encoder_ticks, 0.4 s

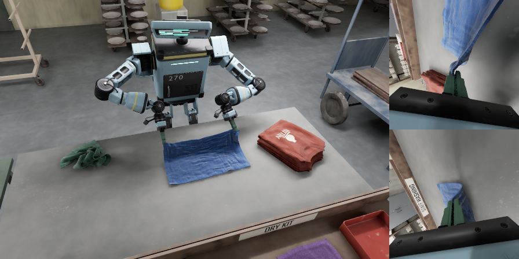R joints 104 50 -116 127 26 -69 8, 481 -207 923, 67 2 -74, -74 -1 -67, 2. L joints 64 45 -69 125 15 -98 162, 480 238 925, 65 26 -71, -74 0 -67, 3. Torso joints 476. Base. Camera 1593 -355 2004, -72 21 -66, 26 96 3
3236,2611,732,3497,2343,1268,2139,2,2774,2565,1262,3475,2216,933,3894,3,476,0,0,2048

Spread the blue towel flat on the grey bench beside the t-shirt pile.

3159,2616,696,3542,2225,1224,2206,0,2585,2549,1348,3517,2081,926,3855,0,477,0,0,2048
